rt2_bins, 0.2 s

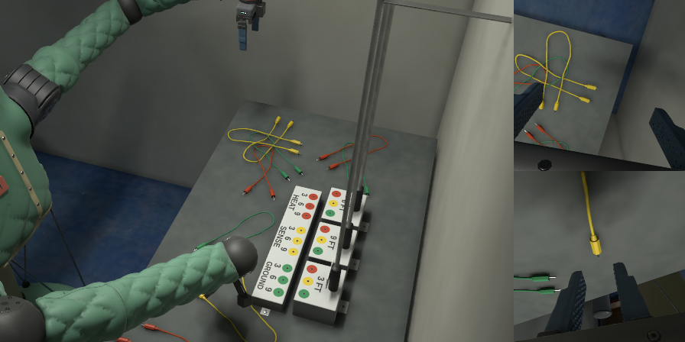R 671 -30 78, -45 19 -87, -35 -94 -3, 30. L 539 719 302, 0 0 -100, 0 100 0, 110. Base. Camera 1032 -835 1249, -21 71 -68, 95 30 1

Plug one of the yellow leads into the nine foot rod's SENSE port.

0 129 128 125 125 131 119 185 128 128 128 128 128 128 0 128 128 128
